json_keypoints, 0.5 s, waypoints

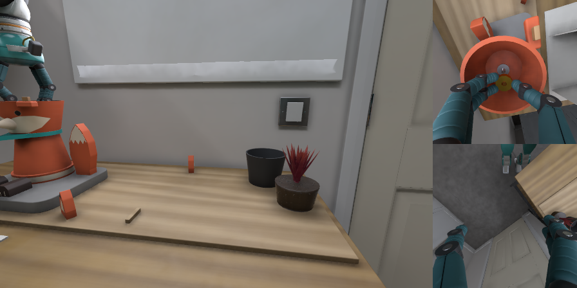R 418 -135 407, 0 0 -100, 0 100 0, 126, tips 0 -75 146, 12 74 147, -12 74 147. L 193 724 209, 0 0 -100, -94 -33 0, 21, tips 0 20 145, 12 -18 147, -12 -18 147. Base. Head 46 13. Camera 173 67 225, 68 70 -22, 72 -70 0
{"right": {"points": [417.4, -134.8, 527.4, 417.7, -207.9, 407.4, 417.9, -61.8, 407.4], "thumb": [0.0, -74.9, 145.6], "index": [11.5, 73.6, 146.7], "middle": [-11.5, 73.6, 146.7]}, "left": {"points": [193.1, 723.2, 329.3, 173.4, 716.9, 209.3, 212.2, 730.5, 209.3], "thumb": [0.0, 19.9, 145.1], "index": [11.5, -18.5, 146.7], "middle": [-11.5, -18.1, 146.6]}, "base": [0.0, 0.0, 0.000], "head": [0.800, 0.226]}

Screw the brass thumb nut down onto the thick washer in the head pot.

{"right": {"points": [417.9, -134.8, 527.0, 418.1, -207.9, 407.0, 418.4, -61.8, 407.0]}, "left": {"points": [198.9, 715.6, 315.8, 186.0, 711.8, 195.8, 211.1, 720.5, 195.7], "thumb": [0.0, 11.2, 142.0], "index": [11.5, -11.6, 144.7], "middle": [-11.5, -11.3, 144.6]}, "base": [0.1, 0.0, 0.000], "head": [0.798, 0.226]}
